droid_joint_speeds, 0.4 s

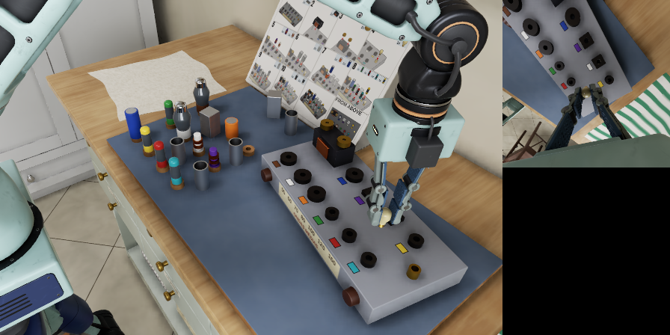R joints 24 40 -12 77 8 64 -96, 529 -298 144, 0 1 -100, 87 -50 0, 19. Torso joints 417. Base. Camera 117 -523 600, 44 61 -66, 81 -59 0

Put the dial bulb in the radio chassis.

[0.35, 0.29, 0.12, -0.49, -0.05, 0.18, -0.68, 0.99, 0.000, 0.000, 0.000, 0.000]
